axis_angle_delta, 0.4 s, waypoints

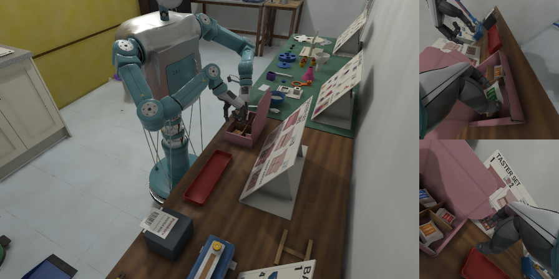R 484 -72 166, 7 -8 -99, 98 19 6, 34, tips 15 13 124, 15 80 125, 6 44 74. L 420 117 71, 11 0 -99, -52 85 -6, 25, tips 15 -17 125, 15 -70 125, 7 -44 70. Base. Camera 910 -791 772, -47 60 -65, 80 60 -2

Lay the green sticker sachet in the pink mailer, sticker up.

right position: 0.0 0.0 0.0; gripper: 3.4; thumb: 0.0 0.0 0.0; index: 0.0 0.0 0.0; middle: 0.0 0.0 -0.1
left position: 0.3 0.0 -3.2; rotation: 0.26 -0.96 -0.12 0.1; gripper: 1.0; thumb: 0.0 -0.3 -0.1; index: 0.0 0.3 0.0; middle: 0.0 0.0 0.0
base: 0.0 0.0 0.0
